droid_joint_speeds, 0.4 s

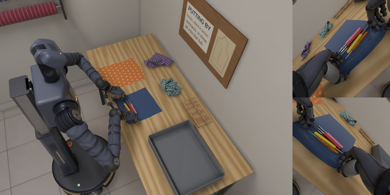R joints 28 39 -66 123 11 -77 60, 415 -94 15, -1 0 -100, 98 22 -1, 10, tips 15 35 124, 21 61 125, 4 59 125, -12 59 122, -28 60 109. L joints 33 43 -73 126 10 -77 68, 403 108 15, -1 0 -100, -98 18 1, 40, tips 15 -19 124, 22 -74 125, 4 -74 125, -13 -75 121, -28 -76 109. Torso joints 702. Base. Camera 181 -938 1414, 24 56 -79, 92 -38 1

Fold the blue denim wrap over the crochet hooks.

[0.01, -0.01, 0.01, -0.03, 0.02, 0.01, -0.01, 1.00, 0.000, 0.015, 0.002, 0.000, -0.016, 0.000, 0.000, -0.019, 0.000, 0.000, -0.021, 0.000, 0.001, -0.022, 0.000, 0.01, 0.00, 0.01, -0.01, 0.02, 0.01, -0.01, 0.55, 0.000, 0.000, 0.000, -0.002, 0.001, 0.000, 0.000, 0.000, 0.000, 0.000, 0.000, 0.000, 0.000, 0.000, 0.000, 0.000, 0.000, 0.000, 0.000]
